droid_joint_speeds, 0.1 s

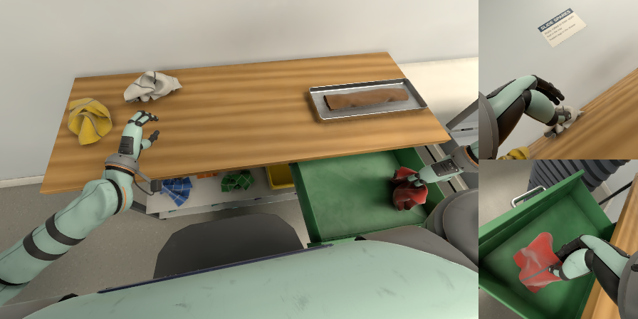R joints 75 118 -123 103 -64 50 47, 197 -577 839, -1 -38 -92, 3 92 -38, 1, tips 13 33 103, 18 46 104, 4 46 105. L joints 9 51 -38 134 125 47 -103, 438 147 943, 73 -34 -60, -61 7 -79, 23, tips 12 -21 104, 18 -57 106, 4 -57 106. Torso joints 248. Base. Head -10 58. Camera 119 -13 1352, 42 -9 -90, -17 -98 2

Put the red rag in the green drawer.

[-0.09, -0.18, -0.10, 0.17, 0.05, -0.42, 0.29, 1.00, 0.000, 0.000, 0.000, 0.000, 0.000, 0.000, 0.000, 0.000, 0.000, 0.00, 0.00, 0.00, 0.00, 0.00, 0.00, 0.00, 0.71, 0.000, 0.000, 0.000, 0.000, 0.000, 0.000, 0.000, 0.000, 0.000, 0.000, 0.000, 0.000, 0.00, 0.00, 0.00]
